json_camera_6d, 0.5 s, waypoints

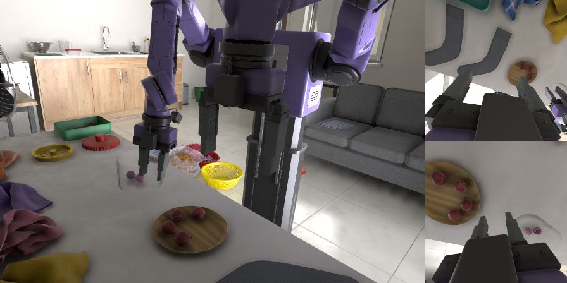R -153 78 740, -14 94 32, -96 -22 20, 39. L 36 18 418, -5 94 35, -81 -24 54, 94. Base. Camera 1234, 5 -94 -35
{"right": {"position": [-0.153, 0.078, 0.740], "rotation": [-0.258, 0.276, -0.926, -0.955, -0.216, 0.202], "gripper": 0.039}, "left": {"position": [0.036, 0.018, 0.418], "rotation": [-0.584, 0.255, -0.770, -0.810, -0.238, 0.536], "gripper": 0.094}, "base": [0.000, 0.000, 0.000]}

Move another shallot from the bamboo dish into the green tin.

{"right": {"position": [-0.108, 0.123, 0.678], "rotation": [0.481, 0.312, -0.819, -0.866, 0.022, -0.500], "gripper": 0.039}, "left": {"position": [0.036, 0.018, 0.418], "rotation": [-0.584, 0.256, -0.770, -0.810, -0.239, 0.536], "gripper": 0.094}, "base": [0.000, 0.000, 0.000]}
